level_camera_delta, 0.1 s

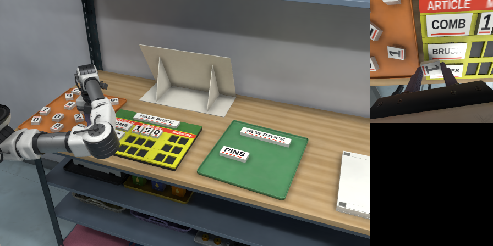R -360 848 1294, 1 100 1, 98 0 -19, 45. Base. Camera 1801, -1 55 84, 100 1 0

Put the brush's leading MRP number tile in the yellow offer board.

R516500497500481500490 B500500500
